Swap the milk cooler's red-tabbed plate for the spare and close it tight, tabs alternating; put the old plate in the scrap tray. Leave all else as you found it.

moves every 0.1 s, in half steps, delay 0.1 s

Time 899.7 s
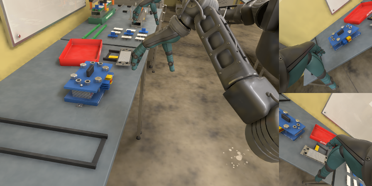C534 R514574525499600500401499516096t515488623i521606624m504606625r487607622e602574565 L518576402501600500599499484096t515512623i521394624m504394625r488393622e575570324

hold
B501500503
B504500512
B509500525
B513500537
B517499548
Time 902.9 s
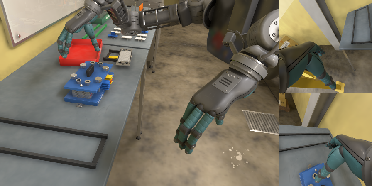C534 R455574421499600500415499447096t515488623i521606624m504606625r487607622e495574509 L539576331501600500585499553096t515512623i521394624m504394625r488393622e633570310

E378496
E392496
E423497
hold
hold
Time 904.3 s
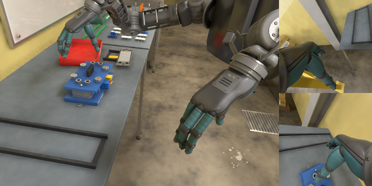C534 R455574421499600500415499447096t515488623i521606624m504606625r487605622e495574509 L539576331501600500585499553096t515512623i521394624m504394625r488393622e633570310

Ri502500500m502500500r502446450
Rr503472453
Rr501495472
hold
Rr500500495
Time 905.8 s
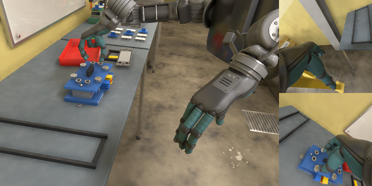C534 R463585435499600500404499528043t515517624i524574626m506576625r490540566e494563515 L539576331501600500585499553096t515512623i521394624m504394625r488393622e633569310

R510538529500568498500t500501500i500497500e495412489 Le496502500
R504548530500574500500t501516497i499492498m500492498r500500498e495434478
R496548521502564500500t500504499i500498499m500498499r500500499e494464470
R491538505502544500500t500499500i500502500m500501500r500500501e494486470
R492522497500522500500r500500501
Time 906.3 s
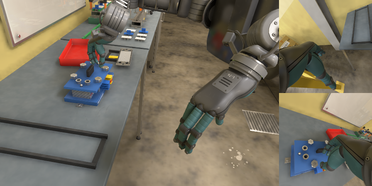C534 R465595442500600500436500577026t516527623i523568624m506569624r490540565e492543512 L539576331501600500585499553096t515512623i521394624m504394625r488393622e633569310

R496508498i500503501
hold
hold
R504516498500474500500e503484512
R505530495500446500500e509466525
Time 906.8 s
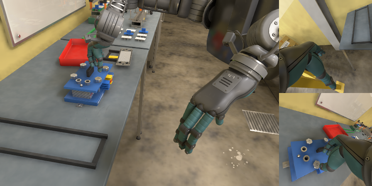C534 R464598441500600500444500583037t515521624i524573626m506573625r490540566e492543510 L539576331501600500585499553096t515512623i521394624m504394625r488393622e633570310

R505534495500430500500e513472539
R506534497498424498500
R505532495498420498500
R504532498498422500500
R502532498498434500500
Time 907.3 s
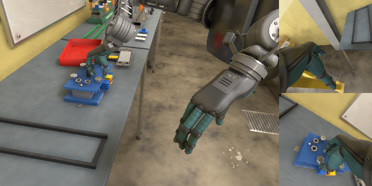C534 R465607440500600500407500535037t515521624i524573626m506573625r490540566e495540521 L539576331501600500585499552096t515512623i521394624m504394625r488393622e633570310

R502530500498450500500
R500522500498472500500
R502520502500490498500i501501500
R506520499
Ri501504501m501502501
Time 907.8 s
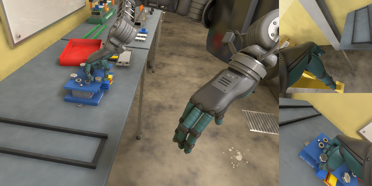C534 R464611440498600499400498498035t515521624i523570625m506571624r490540566e499543530 L538576332500600500585500552096t515512623i521394624m504394625r488393622e633570310

Ri501505501m501503501
Ri501506502m501503502
Rm501504502
R502514500502500496500i502506502
R498510498t500505500i501499501m500497501
R498510498502500496500i501498501m500496501
R500510498i500497500m500496500
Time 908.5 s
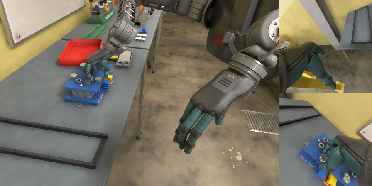C534 R464611440498600500400498497034t515521624i523570625m507571625r490540566e499543530 L539576331501600500585499553096t515512623i521394624m504394625r488393622e633570310

Rt500499500i500496500m500495500
Ri500496500m500495500
hold
Rt500501500i500495500m500495500
Ri500495500m500495500
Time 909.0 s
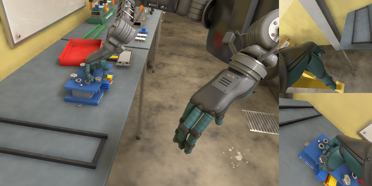C534 R463611440498600500400498497030t515520625i523566625m506564625r490540566e499543530 L538576331500600500585500553096t515512623i521394624m504394625r488393622e633570310

Ri500495500m500495500
Ri500494500m500495500
Ri500494500m500495500
Ri500493500m500497500
Ri500492499m500500499
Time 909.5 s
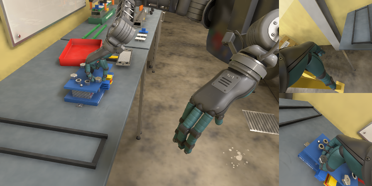C534 R463611439498600500400498497025t514520625i524563626m507558626r490540566e499543530 L538576331500600500585500552096t515512623i521394624m504394625r488393622e633570310

Ri500491499
Rt501505499i500496498m500498499
Rt501514497i498493497m499494498r500500499
Rt502523495i497489496m499490497r500500497
Rt503527493i497485495m499489495
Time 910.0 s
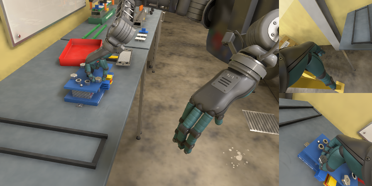C534 R463611439498600500400498497023t515520624i525560626m506557625r490540566e499543530 L538576331500600500585500552096t515512623i521394624m504394625r488393622e633570310

Rm499489495r500500497
Rr500500497
hold
Rr500500497
hold
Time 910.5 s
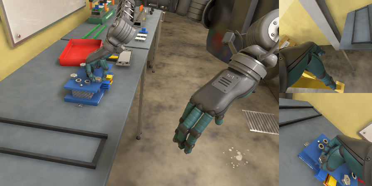C534 R463611440498600500400498497020t515522624i525559626m505554625r490540561e499543530 L538576331500600500585500552096t515512623i521394624m504394625r488393622e633570310

R506512499502498496500t503531491i496483493m500489494r500501497
R504512502502486496500t505543482i494476489m500483490
R504512502500468496500t505546480i494474488m500482489r500501498
R504512502500448496500t505549478i493473488m500481489r500501498
R504512502500432496500
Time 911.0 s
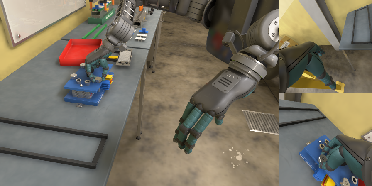C534 R463611440499600500402499481018t518522625i526559626m505551624r490541557e500544533 L539576331500600500585499552096t515512623i521394624m504394625r487393622e633570310

R504512500500422496500m499486492r500501499e530506545
R507512495500418496500t513534482i491470487m499487493r500501499e524500535
R514512496500420496500m498483491
R518510502500424496500t509526485i492473488m498479488r500501500
R521510504500428496500t508527484i491472487m497478487
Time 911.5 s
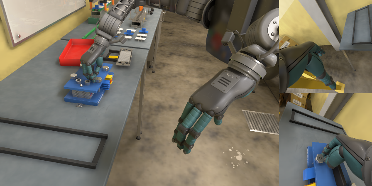C534 R460611439498600499438498422000t513546619i525554626m506550624r490543555e506545543 L538576331500600500585500553096t515512623i521394624m504394625r488393622e633570310

R523512503502430496500t506527484m497477486
R525512505502430496500i491471486m497480488
R527512507504426496500t504520487m499491494
R529512509504430496500t504521487i490471485m499492495
R531512510503454494500i490471485
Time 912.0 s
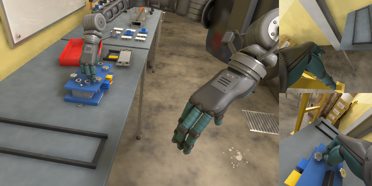C534 R459611438497600499496499400000t516552617i525554627m505536618r490543556e505546541 L538576330500600500585500553096t515512623i521394624m504394625r488393622e633570310

hold
hold
hold
R511506509500500500500
hold
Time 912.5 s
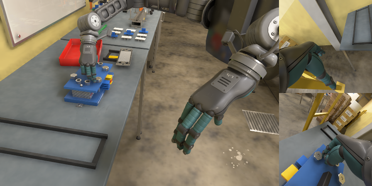C534 R459611437496600498508498400000t516553617i525552626m505536619r490543556e503547538 L538576330500600500585500553096t515512623i521394624m504394625r488393622e633570310

R513504510t504521486i491474487m498492493
Ri491475487
Rt505520487i491475488m497493493
R511504511505498493500t505517489i493478490m498496495
R511504509509498487500t503500499i499492497m499511501r500498503
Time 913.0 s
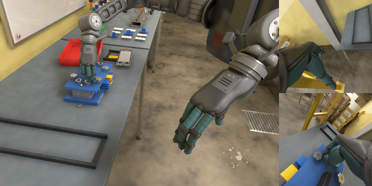C534 R459611437495600497508497400000t516553617i525552626m504536618r490543556e503547538 L538576331500600500585500552096t515512623i521394624m504394625r488393622e633570310

R511502507508500485500t501475507i503514503m501530506r500499505
R511494507507500487500t500463508i502524503m500539507r500497508
R523490509t499465507i500527501m498534506r500498507
R540494511i500519498m500528505r500499505
R541492509500510498500t499500500i498501498m500515505
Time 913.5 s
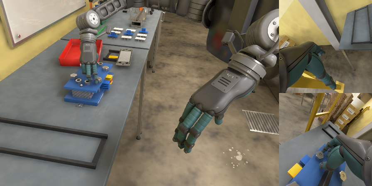C534 R462609440502600502508501400038t516519625i526575629m504570622r490540564e502547537 L539576332501600500585499552096t515512623i521394624m504394625r488393622e633570310

R523494509500540498500t500502500i499497499m502503502
R507498507502564498500m501495500
R502502502502574498500i499498499m501495499
R502500498500574500500
R502500500500574500500t500501499m501497500e507492505
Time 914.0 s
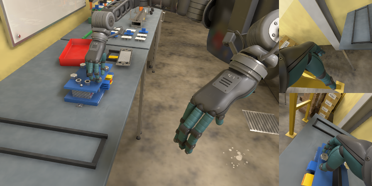C534 R466609441503600501463502407041t516519625i525574627m505576625r490540566e508547545 L539576331501600500585499553096t515512623i521394624m504394625r488393622e633570310

R500502502502576500500
R498502502502580500500t499501500i499498499m501497501e488504487
R498502502502584500500e479516474
R500500500502594500500
R500500500502602500500i499496499
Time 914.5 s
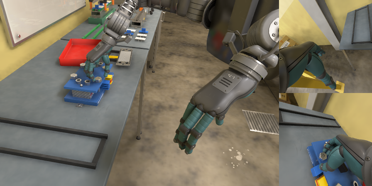C534 R466609441503600499410502456038t515520625i524575626m507572626r490540566e506547543 L539576331501600500585499553096t515512623i521394624m504394625r488393622e633570310

R500500500500574502500i499496499m500501500
R500500500500532502500
R500500502
hold
hold
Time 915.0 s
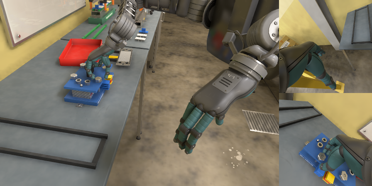C534 R466609441501600497400501497037t515520625i523572625m507573626r490540566e500547534 L539576331501600500585499552096t515512623i521394624m504394625r488393622e633570310

R495508495502500500500
R491516491506500501500
R493518493i500501501
R498516496
R500512500
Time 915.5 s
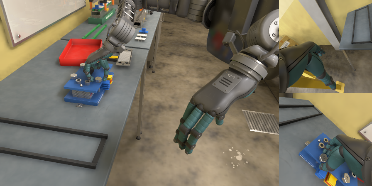C534 R464611440500600500400500497036t515520625i523571625m507572625r490540566e499548531 L539576331501600500585499553096t515512623i521394624m504394625r488393622e633570310

Rt500505499i501498500m500497500
Rt500507499i501497500m500496500
Rt500506500
Rt501500500i500497501m500496501
Rm500496501
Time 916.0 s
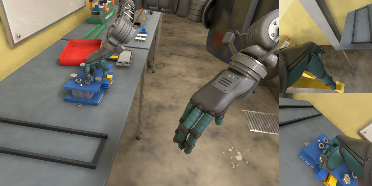C534 R464611440499600500400499497031t515522625i524568625m507568625r490540566e499548531 L539576331501600500585499552096t515512623i521394624m504394625r488393622e633570310

Rt500500499i500496500m500496500
Ri500494500m500495500
Rt500502500i500494500m500495500
Rt500501500m500495500
Ri500492499m500495500
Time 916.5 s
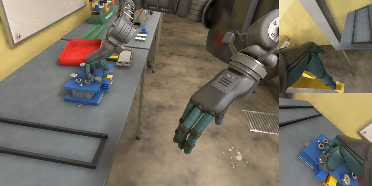C534 R463611440499600499400499497028t515520624i524565626m507561625r490540566e499548531 L538576331500600500585500553096t515512623i521394624m504394625r488393622e633570310

Ri500492499m500495500
Ri500493499m500495500
Rt501505499i500498499m500498499
Rt501515497i499495498m499495497r500500499
Rt502523495i498491497m499492496r500500497
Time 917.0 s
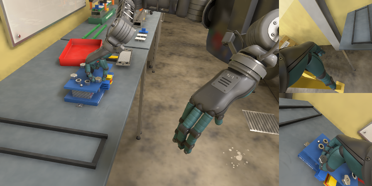C534 R463611440499600500400499497024t515520624i524561626m507557626r490540566e499548531 L538576331500600500585500553096t515512623i521394624m504394625r488393622e633570310

Rt502525494i498488496m499490495
Rm499489495r500500497
Rt503524493i498487495r500500497
Ri497487496
Rt502524493r500500497
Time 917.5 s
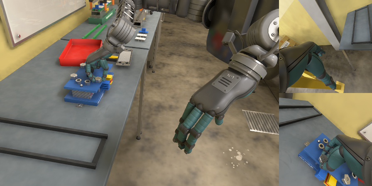C534 R463611440499600500400499497020t515523624i524561625m505556625r490540561e499548531 L539576331500600500585500552096t515512623i521394624m504394625r488393622e633570310

hold
Rt502526493i498485495m500489495r500501497
R504512502502486498500t504537486i497480492m500484491
R504512502502470498500t504539484i496479491r500501498
R504512500500450496500t504542483i495477491m500484492r500501498
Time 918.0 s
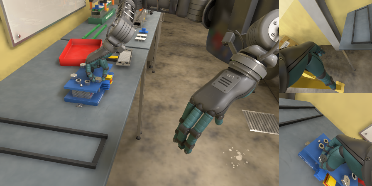C534 R463611440499600500400499491018t516523624i525560626m504552623r490541557e499548532 L539576331500600500585499552096t515512623i521394624m504394625r488393622e633570310

R504512500500434496500t502542483m501487494r500501499
R504512502500422498500e530498547 Le500500500
R504512500500416498500t505539483m500492496r500501500
R509510493500416496500t510528487i503477491m500492495
R515510492498420496500m501488494
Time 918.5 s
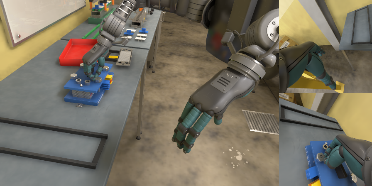C534 R461611441499600501425500433000t511544619i516554624m503547622r490543556e506548543 L538576332500600500585500552096t515512623i521394624m504394625r488393622e633570310

R519508492498424496500t507522489i502480492m501486493
R525508491498424496500t505521489i498479491m499484491
R527508493500424496500t502516492i497479491
R529510492500424496500t502517491i497477490m499495497
R536510494500428496500m500497498e479502474
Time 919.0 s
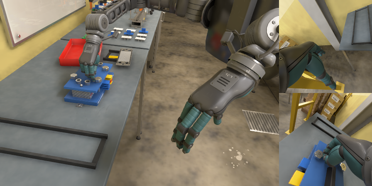C534 R459611440498600501483500401000t517551618i523553626m505537618r490543556e506549543 L537576331500600500585500553096t515512623i521394624m504394625r488393622e633570310

R540510497500454496500t503518489i494478490m499493497e488500485
R542510501501480494500e498500498
Rm499494497e502502502
Rt504519489
R543508507
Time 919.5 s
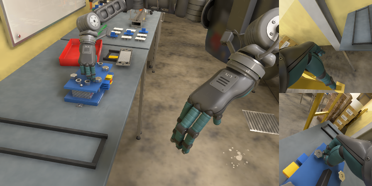C534 R458611439497600500508500400000t515550618i523550626m505536618r490543556e503549538 L537576331500600500585500553096t515512623i521394624m504394625r488393622e633570310

Ri494480490
R515506504500500498500t503514493i495482492m499497499r500501498
Rt501506496i497487495m500501500
Rt500499499i498492497m500505502r500501498
Rt499493502i500495498m500508504r500501498
Rt498490503i500498499m500510506r499500500
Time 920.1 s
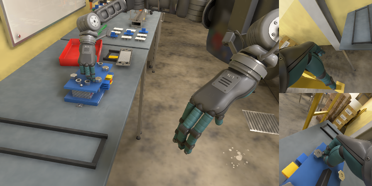C534 R458611439497600499507499400000t515548618i524549625m505536618r490544554e503550538 L538576331500600500585500552096t515512623i521394624m504394625r488393622e633570310

Rt498490503r500499502
R519506504501498494500t498487503i501503501m499514507r500498504
R519504504503498492500t497479503i502515503m499525508r501497506
R517498504503498492500t497472504i503525503m498536508r501496507
R518492502t496475502i502524502m498535505r500498507
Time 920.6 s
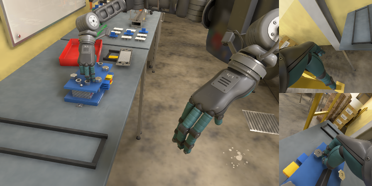C534 R458611440499600500507500400000t515534621i524554627m505545621r490541559e503550538 L538576331500600500585500552096t515512623i521394624m504394625r488393622e633570310

R538490497t499487501i502521498m499534504r500500506
R558494497t500505500i500511495m501520503
R544496501500522498500t501502501i499515494m503519503
R515496504500554500500t501502501i499504498m502500501
R500498504502572500500i500498501m501495500
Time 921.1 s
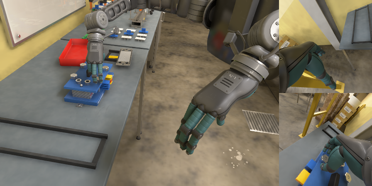C534 R466609440501600501495501400045t513521623i525580624m506581626r490540566e506549542 L539576331501600500585499553096t515512623i521394624m504394625r488393622e633570310

R502500500500574500500i500492502m500492500
R504500498500574498500i500494501
R502500500502576498500t501501501i499497500
R498500500502582500500m501497499
R498502500502586502500m501496499e481512476 Le500500500
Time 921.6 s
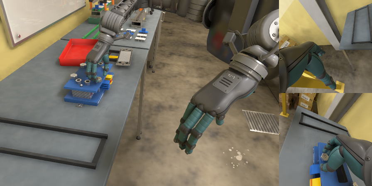C534 R467609440502600500433501426040t514520624i524574626m506576626r490540566e508549546 L539576331501600500585499553096t515512623i521394624m504394625r488393622e633570310

R500502502502592500500
R500502502502602500500i499498500m500497500
R500500500500584502500i499497499m500497499
R500498500500544502500i499496499m500499500
Rm500501500
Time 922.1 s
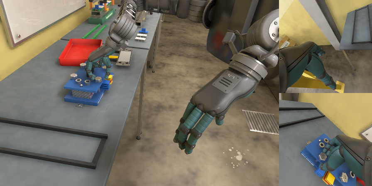C534 R466609440500600498400500494037t515521625i523574625m507571625r490540566e501551535 L539576331501600500585500553096t515512623i521394624m504394625r488393622e633570310

hold
hold
hold
hold
R502502498i500497500
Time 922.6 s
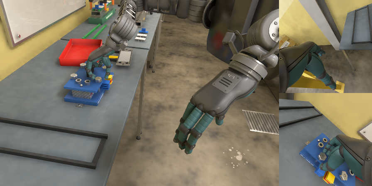C534 R466609440500600499400500496037t515521625i523573625m507572625r490540566e500551533 L539576331501600500585499552096t515512623i521394624m504394625r488393622e633570310

Ri501497500
R502502500
hold
hold
R496510497502500500500
R489518495502502500500i499497500
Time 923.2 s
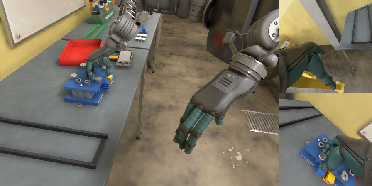C534 R466609440500600499400500496037t515521625i524573625m507572625r490540566e500551533 L539576331501600500585499553096t515512623i521394624m504394625r488393622e633570310

R491518495
R496512498i499501500
R500512500i500504500m500501500
Rt500506500i501497501m500496501
Ri501498501m500497501
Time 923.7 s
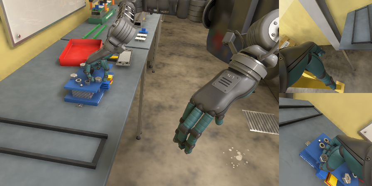C534 R464611439500600499400500497033t515521625i523568624m506571624r490540566e499552532 L539576331501600500585499552096t515512623i521394624m504394625r487393622e633570310

Rt500506500m500497501
Rt500501499i500496500m500496500
Rm500496500
Rm500496500
Ri500495500m500496500
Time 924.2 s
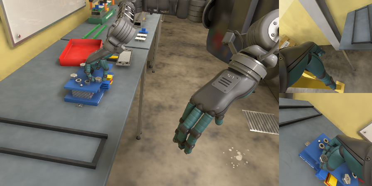C534 R464611439499600499400499497027t514522624i524565625m507565625r490540566e499552532 L538576331500600500585500553096t515512623i521394624m504394625r488393622e633570310

Rt501501500m500496500
Ri500495500m500496500
Ri500494500m500495500
Rt500502500i500493499m500495500
Rt500503500i500497499m499500500
Rt501512498i499495498m499497498r500500499
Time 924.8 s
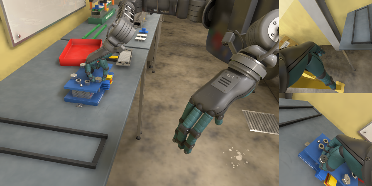C534 R463611440499600499400499497024t515521625i524561626m507559626r490540566e499552532 L538576331500600500585500552096t515512623i521394624m504394625r488393622e633570310

Rt502521495i498491497m499494496r500500497
Rt502526492i498487495m500490495
Rt502524493i498486495r500500497
Rt503524493m500490495r500500497
hold
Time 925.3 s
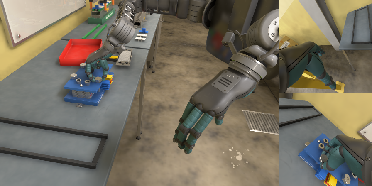C534 R464611440499600499400499497021t515524624i524562625m507559625r490540562e499552532 L538576331500600500585500552096t515512623i521394624m504394625r488393622e633570310

Rr500500497
R506512499502496498500t503529490i497484494m499487494r500500497
R506512501502484498500t505544480i495476490m498480489
R506512501502468498500t507551473i495472487m498477486r500501498
R504512502500448496500t506552472m498476486e523494540
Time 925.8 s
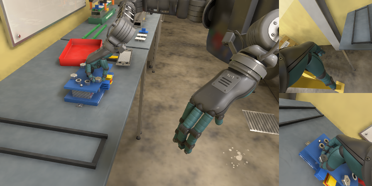C534 R464611440499600500401499490019t516524624i529559625m507558624r490540558e500552533 L539576331500600500585500552096t515512623i521394624m504394625r488393622e633570310

R504512502500430496500r500501499e528490547
R503512506500420498500i493472487r499501499
R503512506500416498500m500479488
R504512503500418498500t496551472m500482490r500501499
R506512499500420498500t496551472m500487492r500501499
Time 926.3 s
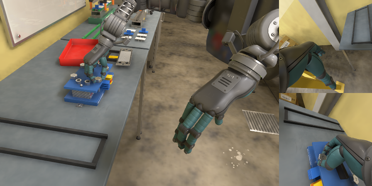C534 R463611440500600500427499432015t524526624i524563626m505550622r490542557e507551543 L538576331500600500585500552096t515512623i521394624m504394625r488393622e633570310

R508512497500422500500t495550472m500489493
R510512499502422500500t493550472m500491494
R510512499502422500500m500501501
R506512497502422498500t504545474i492461480m500508506
R508512497502436498500t504543475i490459479
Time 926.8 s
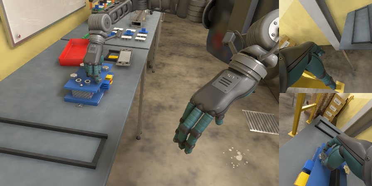C534 R463611440499600499487499401006t514532623i527567627m505540615r490543556e507551544 L539576331500600500585500553096t515512623i521394624m504394625r488393622e633570310

R508512499502464498500i490458478m501507507e486496482
Rt505543475m501508507e495496493
Rm501509508
Ri489458477m501510508
Rt502526489i493475491m500506505
Rt500502499i499497499m500501500
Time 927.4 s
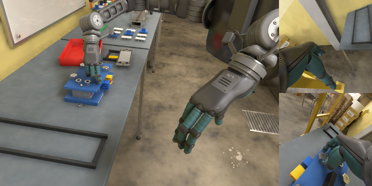C534 R463611439500600499510499400006t514533623i527567627m505540616r490543556e504552540 L538576331500600500585500552096t515512623i521394624m504394625r488393622e633570310

Rt500498500i500502500m500502500
Rt500496500i501503500m500505501
Rt500493500i499507499m501518505r500499502
Rt500484500i499513498m501530508r500499505
Rt501489501i498511498m502541510r500499505
